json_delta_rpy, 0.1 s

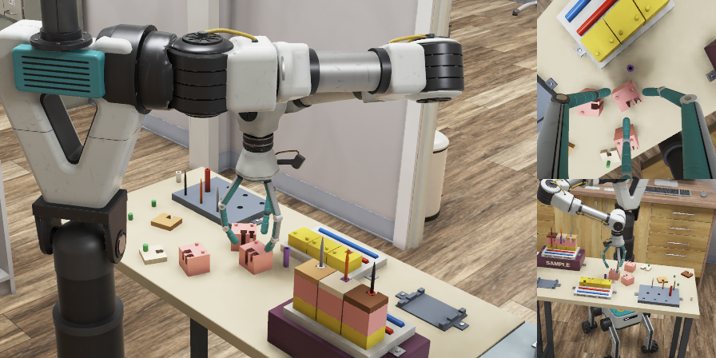R 319 -239 65, 0 0 -100, -98 22 0, 69, tips 0 -41 199, 35 21 199, -35 20 199. Base. Camera -1150 -524 902, 89 16 -42, 19 -98 3

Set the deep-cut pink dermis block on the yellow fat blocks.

{"arm": {"position": {"x": -0.2, "y": -0.2, "z": -5.6}}}
